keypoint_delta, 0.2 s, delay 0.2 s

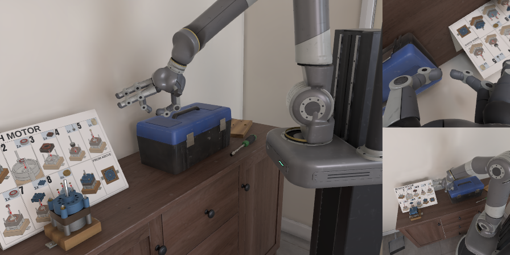R -143 302 1101, -48 86 15, -83 -40 -39, 16, tips 0 -21 158, 30 124 157, 0 18 160, -30 124 157. Base. Camera 555, -1 31 95, 100 3 0

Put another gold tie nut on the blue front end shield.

R565500581521503518507498539t500499500i500500500m500501500r500500500 B500500500
